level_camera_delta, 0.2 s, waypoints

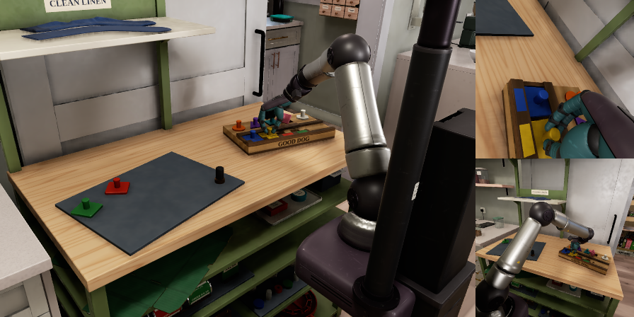R 125 561 1341, -4 100 2, -97 -4 25, 9, tips 15 35 124, 24 58 125, 7 59 125, -10 42 57, -22 41 51. Base. Camera 625, 1 45 89, 100 -2 0

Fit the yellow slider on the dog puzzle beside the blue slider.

R495500497500500500506t500497500i500503500m500503500r501500501l500500501 B500501500
